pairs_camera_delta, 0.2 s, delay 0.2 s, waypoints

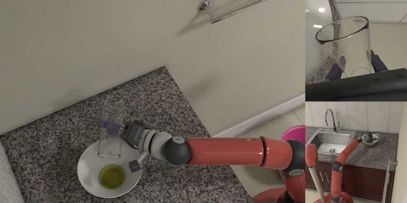R -134 74 1458, -90 -27 35, -24 -36 -90, 62. Camera 1417, -3 -54 -84

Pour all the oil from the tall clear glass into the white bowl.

position x=+2 y=-7 z=+14 rotation rx=-17.8 ry=-0.4 rz=+1.0 grip=-10
